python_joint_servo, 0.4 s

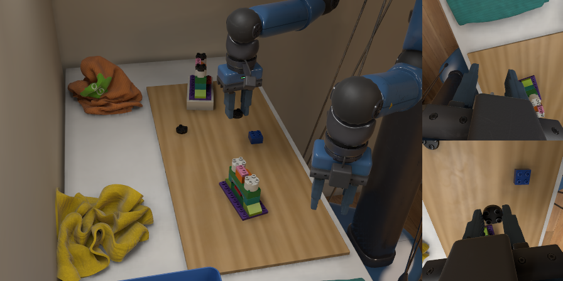R joints -36 4 97 0 -101 118, 386 8 135, 0 -1 -100, -99 -15 0, 31. L joints 37 -8 118 1 -110 29, 316 393 182, 0 -1 -100, 91 -41 1, 43. Torso joints 782. Base. Camera 693 989 825, -19 -77 -61, -98 22 4
right.servo_j([-0.635, 0.068, 1.688, -0.006, -1.762, 2.056])
right.gripper.move(0.031)
left.servo_j([0.653, -0.142, 2.061, 0.012, -1.924, 0.503])
left.gripper.move(0.043)
torso.move(0.782)
base.move(0.000, 0.000, 0.000)

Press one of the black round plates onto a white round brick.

right.servo_j([-0.792, 0.340, 1.295, 0.004, -1.639, 2.178])
right.gripper.move(0.000)
left.servo_j([0.753, -0.123, 2.041, 0.002, -1.923, 0.300])
